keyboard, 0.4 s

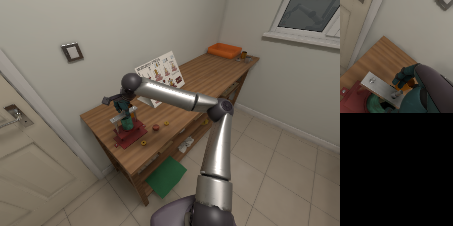R -231 464 495, 0 100 -1, -74 0 67, 48, tips 15 15 124, 24 78 125, 6 79 125, -10 40 66, -21 39 59. Base. Camera 649, 0 68 73, 100 0 0

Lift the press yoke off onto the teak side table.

> f1 x9 thumb 0 5 0 index 0 -5 0 middle 0 -5 0
